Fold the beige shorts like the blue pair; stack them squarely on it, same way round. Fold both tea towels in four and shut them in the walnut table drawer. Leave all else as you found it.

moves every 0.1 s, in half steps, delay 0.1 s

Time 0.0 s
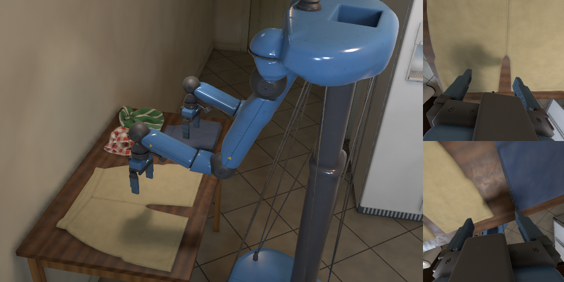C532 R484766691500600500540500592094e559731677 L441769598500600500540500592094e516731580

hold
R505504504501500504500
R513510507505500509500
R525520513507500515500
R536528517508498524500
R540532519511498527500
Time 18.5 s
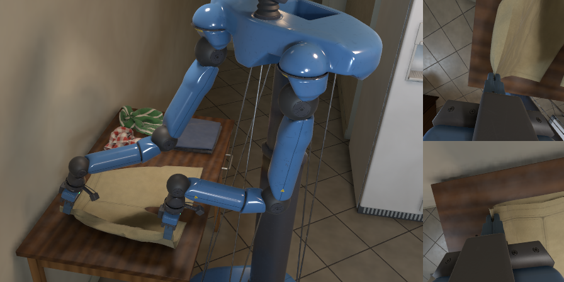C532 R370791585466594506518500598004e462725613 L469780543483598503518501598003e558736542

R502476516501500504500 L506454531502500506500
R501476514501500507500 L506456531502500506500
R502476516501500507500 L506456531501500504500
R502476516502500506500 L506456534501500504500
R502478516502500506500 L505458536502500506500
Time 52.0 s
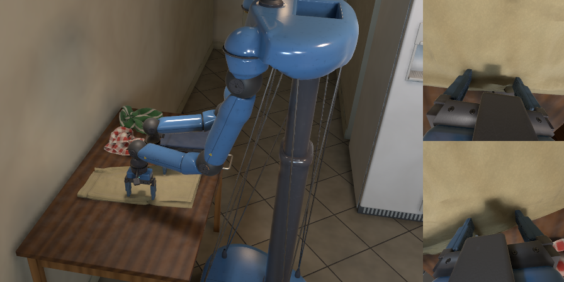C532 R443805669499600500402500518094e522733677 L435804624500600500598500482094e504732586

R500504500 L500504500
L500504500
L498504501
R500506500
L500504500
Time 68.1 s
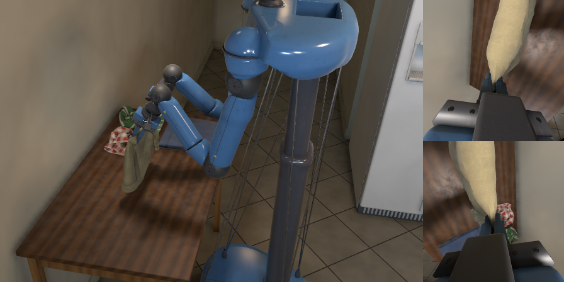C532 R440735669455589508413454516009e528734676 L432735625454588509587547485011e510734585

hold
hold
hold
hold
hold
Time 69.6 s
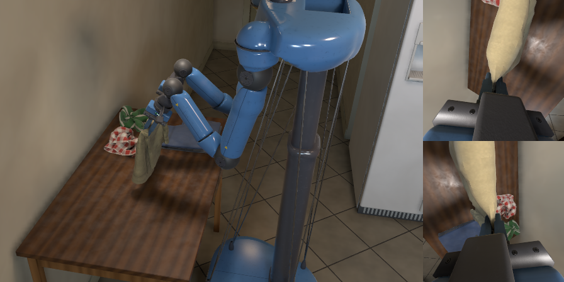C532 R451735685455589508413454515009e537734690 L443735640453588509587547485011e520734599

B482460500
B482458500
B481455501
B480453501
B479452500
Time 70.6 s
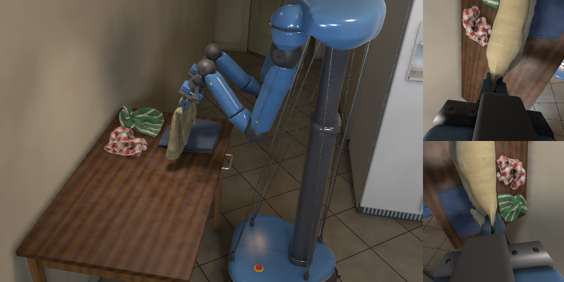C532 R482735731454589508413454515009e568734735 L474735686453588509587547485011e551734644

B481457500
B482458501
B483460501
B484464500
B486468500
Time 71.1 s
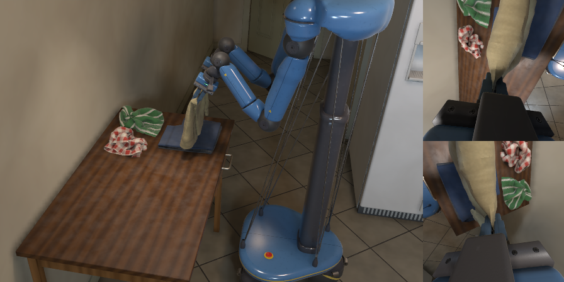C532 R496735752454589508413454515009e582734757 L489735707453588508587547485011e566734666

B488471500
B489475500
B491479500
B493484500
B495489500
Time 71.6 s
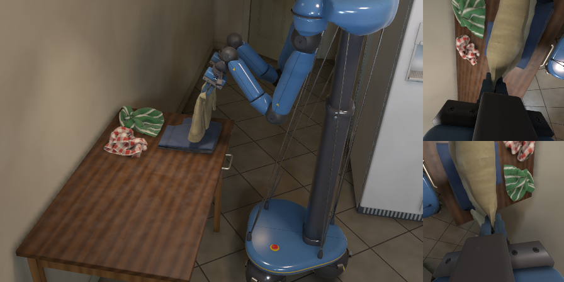C532 R505735765454589508413454515009e592734771 L497735720453588508587547485011e576734680

B497493500
hold
hold
hold
hold
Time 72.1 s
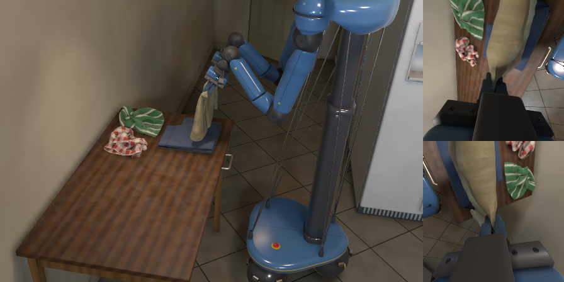C532 R506735767455589508413454515009e594734774 L499735722453588508587547485011e578734683

hold
hold
hold
hold
hold
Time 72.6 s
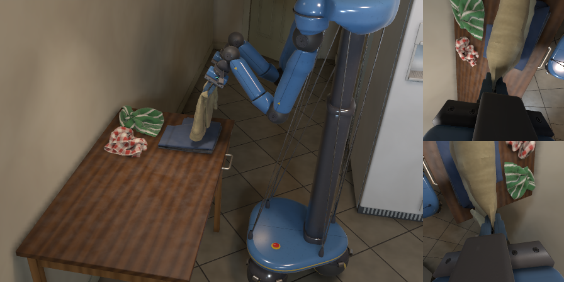C532 R507735767454589508413454515009e594734774 L499735722453588508587547485011e578734683

hold
hold
hold
hold
hold
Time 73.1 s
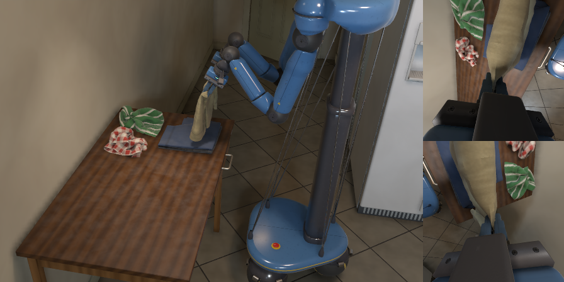C532 R506735767455589508413454515009e594734774 L499735722453588508587547485011e578734683

hold
hold
hold
hold
hold
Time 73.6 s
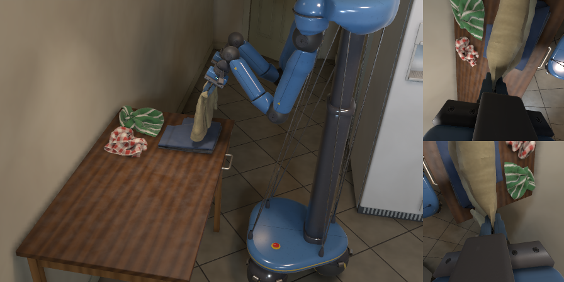C532 R506735767455589508413454515009e594734774 L499735722453588508587547485011e578734683

hold
hold
hold
hold
hold
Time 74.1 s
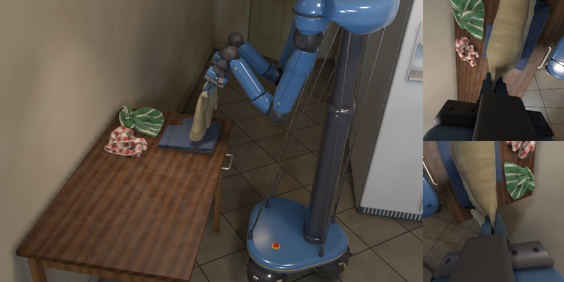C532 R506735767455589508413454515009e594734774 L499735722453588508587547485011e578734683

hold
hold
R500498500 L500498500
R493498501 L493498501
R484498502 L483498501
R472498504 L472498504
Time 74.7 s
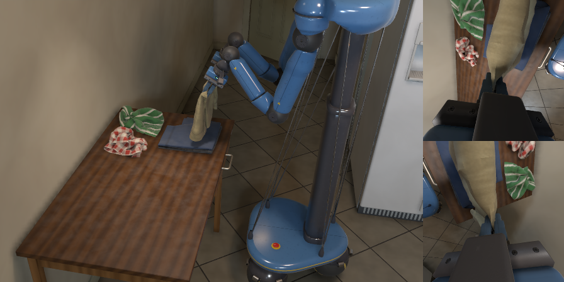C532 R506735767455589508413454515009e593734774 L498735722453588508587547485011e577734683

R464498503 L465498504
R462500504 L461498502
R462498504 L461498505
R462498504 L464498505
R465498504 L464498503
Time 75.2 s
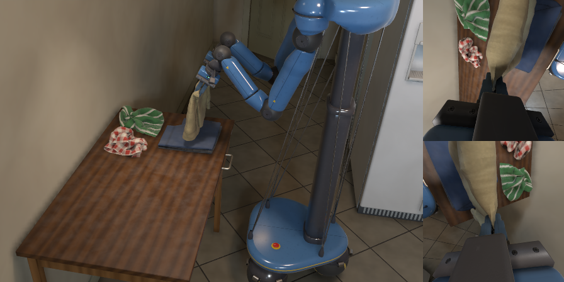C532 R496735768455589508413454515009e586732773 L488735724454588508587547485011e570732686

R465498504 L462498504
R465498504 L464498505
R462498504 L464498505
R462498504 L462498504
R464498505 L462496504
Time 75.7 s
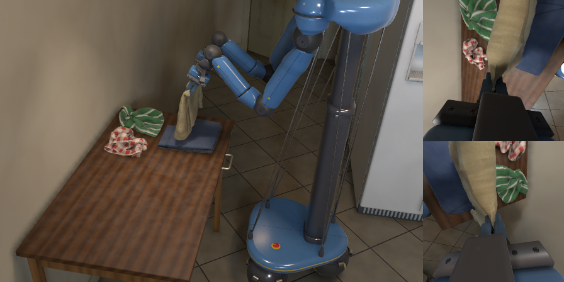C532 R486735770455589508413454515009e578729773 L478735725454588508587547485011e563729689

R464496505 L465498504
R465498504 L464498505
R465498504 L464498505
R464498505500500503500 L465498504
R464498505 L464498505
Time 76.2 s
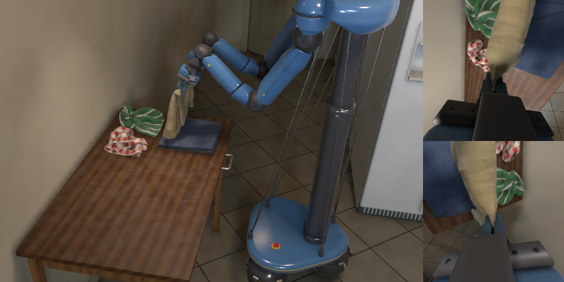C532 R475735771455589508413454515009e570725773 L467735727454588508587547485011e556725691

R465498504 L464498505
R465498504 L464496505
R465496504 L465498504
R466498506 L465498504500502500500
R465500507 L464500505
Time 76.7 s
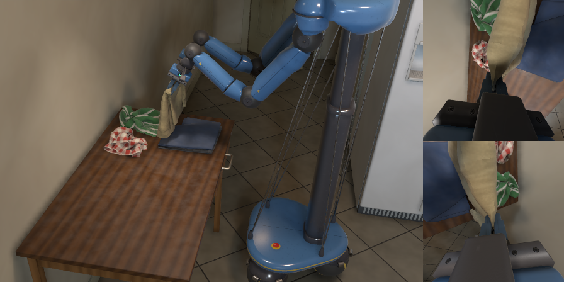C532 R465735773454588508413453515009e563720774 L457735728454588508587547485011e548721693

R465502507 L466502506
R465506507 L466506506
R466508506 L466506506
R474506502 L474506505
R482502504 L481504502
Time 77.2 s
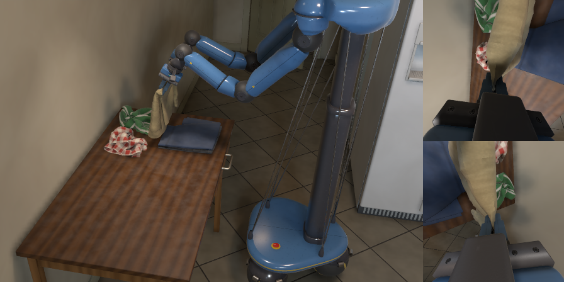C532 R455737775454588508413453515009e556715774 L447737730454589509587546484011e541715695

R491500502 L493502501
L498496501
hold
hold
L502498499
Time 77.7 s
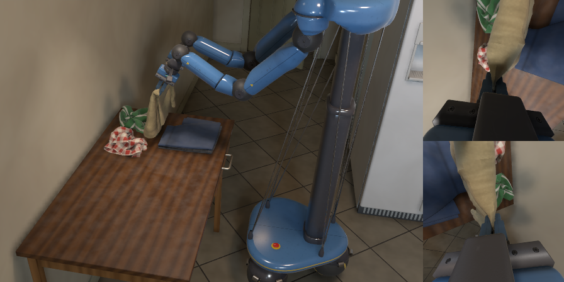C532 R452738775454588508413453515009e554714774 L444738731454588509587547484011e540714696

hold
hold
hold
hold
hold
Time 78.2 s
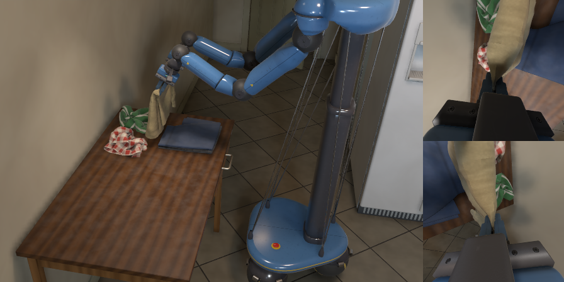C532 R452738775454588508413453515009e554714774 L444738730454588509587547484011e540714696

hold
hold
R506502501 L504502499
R512508499501502502500 L512508499500500503500
R516514498 L517514499
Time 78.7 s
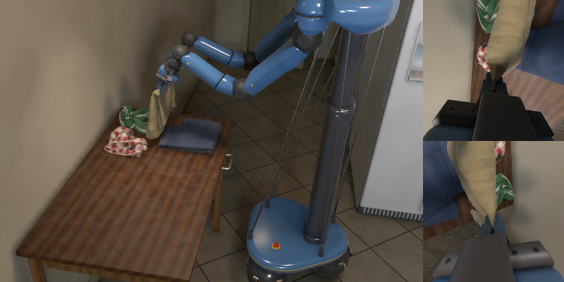C532 R452738775454588508413453515009e555714774 L444738730454588509587547484011e540714695

R520518497 L520516497500498503500
R523520497500500503500 L522518496501498504500
R522518498 L523520497
R522518498501500502500 L522518498
R520520497502500503500 L522518498500500503500
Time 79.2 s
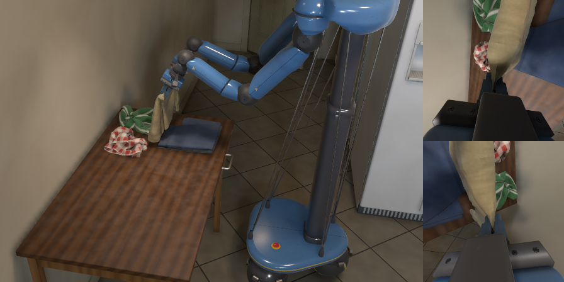C532 R458743774452587509414452516009e561719774 L450743730452587508586549485011e546719694

R520520497501500504500 L520518497501500504500
R523518497500500503500 L520518497501500504500
R523516497501500504500 L522518496501500507500
R520518497502500506500 L522518496501500507500
R520520497501502507500 L522518496501500507500
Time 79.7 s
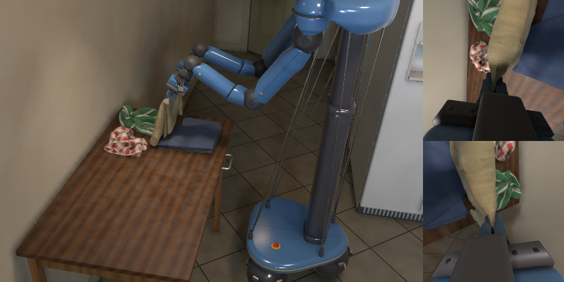C532 R463749773450586509415449515009e569724774 L455749729449586509584552485011e554724691

R522518498501502507500 L520518497501500507500
R523518497502500506500 L522518498502500506500
R522518496502500506500 L522518498502500506500
R522518496501500507500 L522518496501500507500
R522518496499500506500 L522518496501500507500
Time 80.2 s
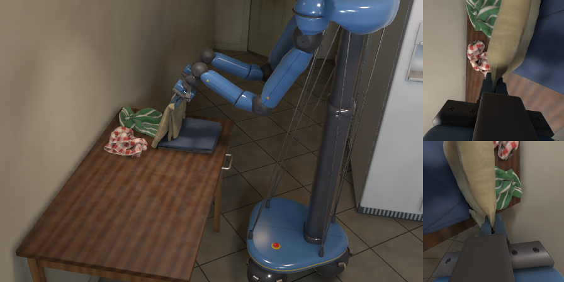C532 R469754773445583511418444515009e578729774 L460754728445583510582556486011e562729688

R520516497502500506500 L522516496502500509500
R520516497502500506500 L520516497
R518514496501500504500 L518514496501500504500
R512510499500500503500 L510510497501500504500
R507506499 L506504498
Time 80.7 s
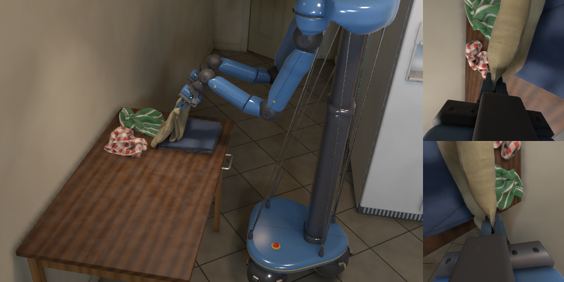C532 R474759771440579512422439514009e587732774 L467759727440579510578561486011e570732685

hold
hold
hold
hold
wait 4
R504502499500500503500 L504502499500500503500
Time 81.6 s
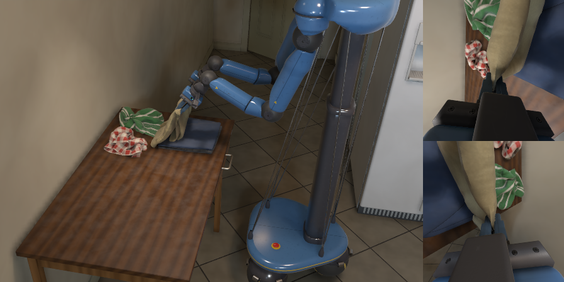C532 R475760771440579511422439515009e588733774 L467760727440579510578561486011e571733684

R512506499501500504500 L512506499501500504500
R519510495501500504500 L519510498502500506500
R524512494502500506500 L523512497501500507500
R525514496502500506500 L525514496501502507500
R523514497501500507500 L522514496502502506500
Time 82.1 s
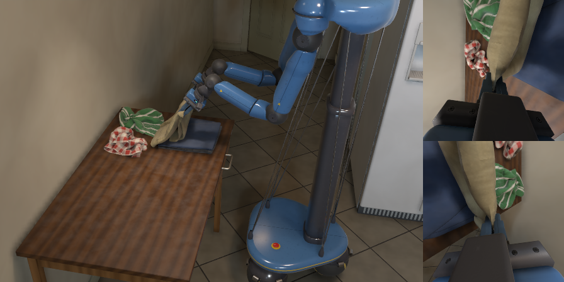C532 R479763770437577512425436514008e593734775 L471763726436576511575565487011e576734682

R523516497501500507500 L522516496502500506500
R522516496501498504500 L523518497501500507500
R522516496501498504500 L523516497501500507500
R522516496501500507500 L522516496502500506500
R522516496501500507500 L522516496502500506500
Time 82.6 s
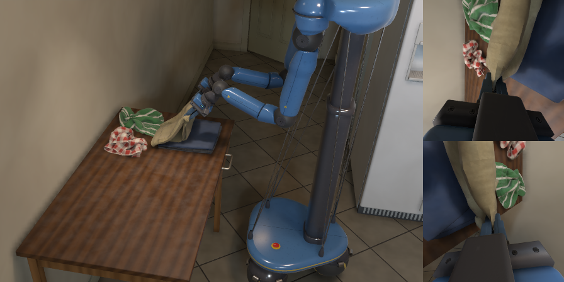C532 R486768769433573512428432513008e602736776 L478768725432573512572569487011e585736678

R523516497501500507500 L520516497501500507500
R522516498501500507500 L520516497501500507500
R520518497502500506500 L523518497501500507500
R520518497502500506500 L522518498501500507500
R520518497501500507500 L520518497501500507500
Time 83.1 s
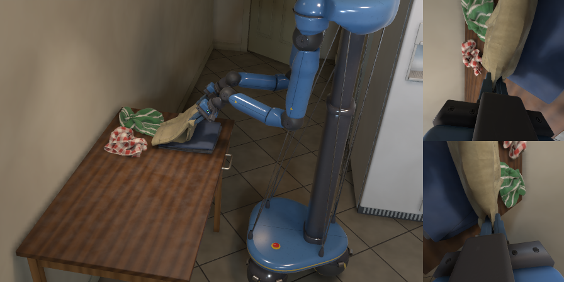C532 R491773768429569513432427512008e611737777 L483773724428569513567573488011e592737674

R520518497501500507500 L519518495502500506500
R520518497501500507500 L520518497502500506500
R519518495501500507500 L520518497502500509500
R520520497502500509500 L519518495502500509500
R520518497502500509500 L519518495501502507500
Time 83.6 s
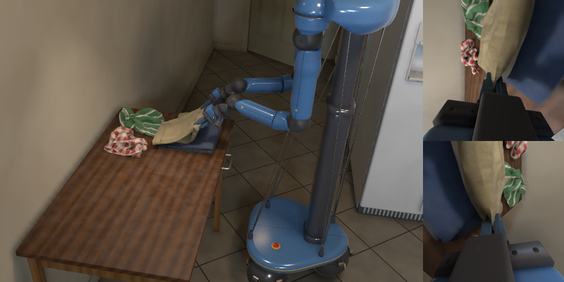C532 R497778767424564514437423511008e618737779 L489778723424564514563577489011e598736669

R520520497502500506500 L520520497501502507500
R518520496502500506500 L519520498502500509500
R519520498501500507500 L520518497502500509500
R520520497501500507500 L520518497501500507500
R520518497501500507500 L519520495502500506500
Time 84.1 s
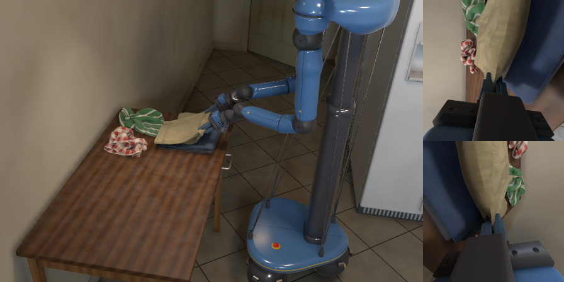C532 R502784766420559514442419510008e624736781 L494784722420558515557581489011e603736665

R519518498502500506500 L519520495502500506500
R518520496501500504500 L519520498499500506500
R519520495499500506500 L519520498501500504500
R519520498501500507500 L518520496502500506500
R514516499 L515514496
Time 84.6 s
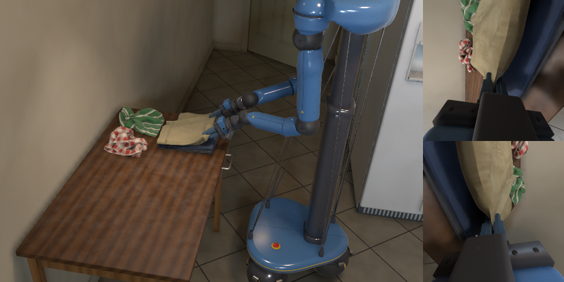C532 R507790765417554515447416510008e628735783 L499790721417554515554584490011e606735662

R510510497 L512510499500500503500
R506504498501500502500
hold
hold
L502498499501500502500
hold
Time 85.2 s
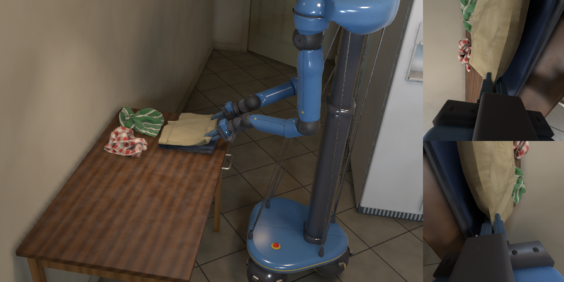C532 R509792765416552515448415509008e629735783 L501792721417553515552585490011e606735661

R501498502
L500500500
hold
hold
hold
hold
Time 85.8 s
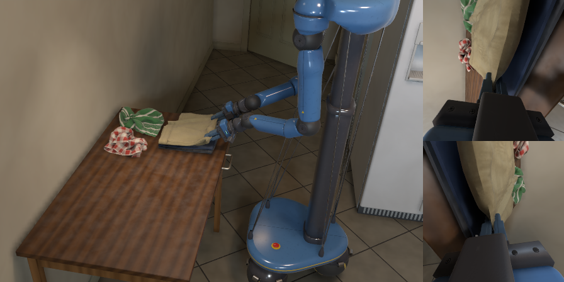C532 R509792765416552515448415509008e629735783 L501792721416553515552585491011e607735661

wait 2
R507502499 L508500497
R514504499499500498500 L513500497
L510500497500500500500
hold
L500498500
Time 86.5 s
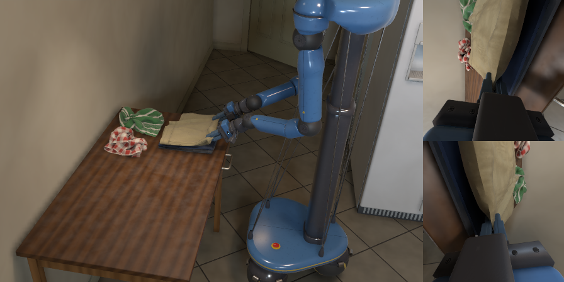C532 R511792765417553515448415509008e630735784 L503792720417553515552585491011e608735660

hold
hold
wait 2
L501498502
hold
hold
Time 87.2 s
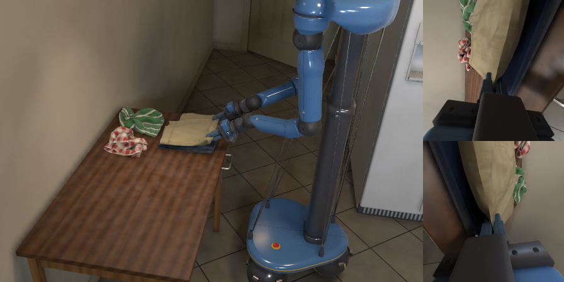C532 R511792765417553515448415509008e630735784 L503792720417553515552585491011e607735660

hold
R500500500500500500520 L502500499500500500518
hold
L500498500
hold
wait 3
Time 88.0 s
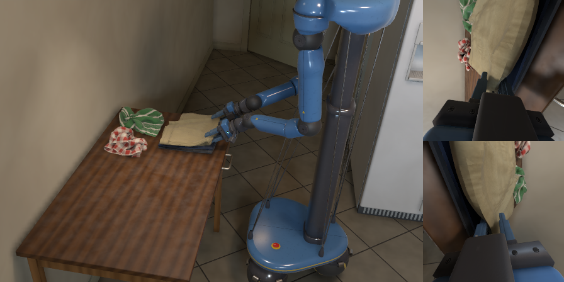C532 R511792765417553515447415509028e630735784 L503792720417553515552585491029e607735660

hold
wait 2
R507498499 L507498499
R513498497 L513498497
R519498495 L519498495
R525496496 L525498496
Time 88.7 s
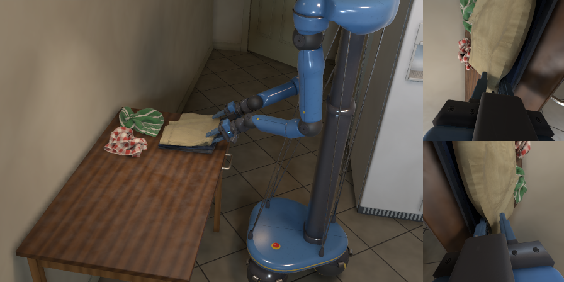C532 R513792765417553515447415509028e631735785 L505792720417553515552585491029e608735659

R526496495 L526498495
R526496495 L526496495
R525498496 L528498496
R525498496 L525498496
R525496496 L525498496
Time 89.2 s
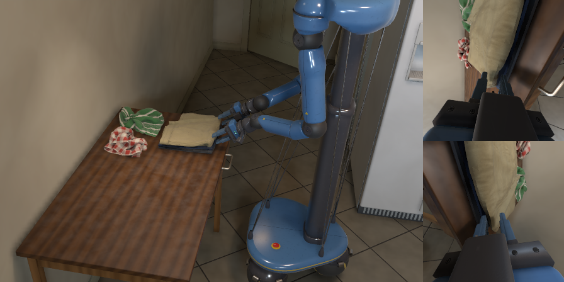C532 R520791763417553515448415509028e636733789 L512791719417553515552585491029e611733654

R525498496 L525498496
R520498497 L520498497
R516498498 L515498496
hold
hold
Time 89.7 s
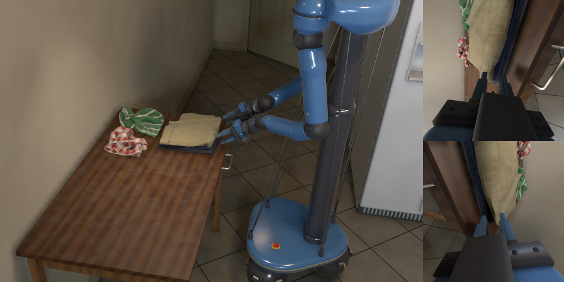C532 R526791762417553515448415509028e639732793 L518791717417553515552585491029e612732649

hold
hold
R501492504494504499540 L499492496504496495540
R502482506489510496540 L498482491507490489540
R503472510483514491540 L496472488513486485540
R501466512477516487540 L496468485516484482540
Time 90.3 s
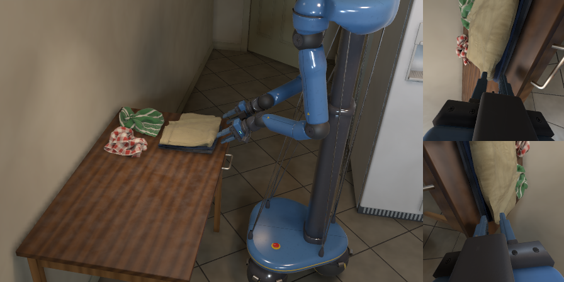C532 R526789763418555516447417515028e639732793 L517789717418556514556583495030e613732649

R500466513476518486540 L495466484517482479540
R499468511476518486540 L495466484518482478536
R497470510476518486540 L493470485520482480500
R496472508477518487500 L493474485517480479500
R493476508479520486500 L492476486515480481500
